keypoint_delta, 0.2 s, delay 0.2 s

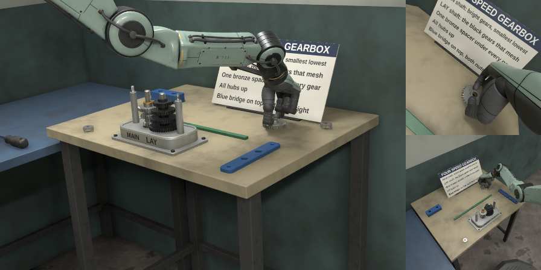R 164 477 1480, -10 99 7, 54 0 84, 10, tips 22 35 129, 24 75 131, 8 54 76, -13 51 68. Base. Camera 494, -2 32 95, 100 6 0

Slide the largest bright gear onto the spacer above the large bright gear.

R457461498507499507495499492t501511495i502489494m500501499r500501500 B500500500
